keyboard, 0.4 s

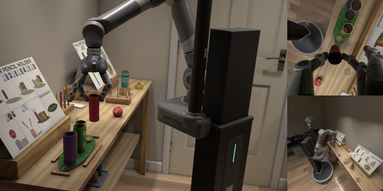R -193 420 1318, 2 99 -16, -99 0 -10, 37, tips 0 -32 176, 30 95 176, 0 29 178, -30 95 176. Base. Camera 612, 1 29 96, 100 -4 0

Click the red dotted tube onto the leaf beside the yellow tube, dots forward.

> a14 f42 s51 e6 x14
